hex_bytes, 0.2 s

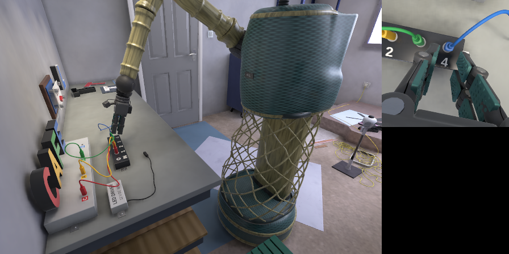R -380 435 834, -31 94 -15, -40 1 92, 29. Base. Camera 516, -1 46 89, 100 2 0

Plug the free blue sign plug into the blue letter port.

80B8EC67E7AE71A759A4A800800800
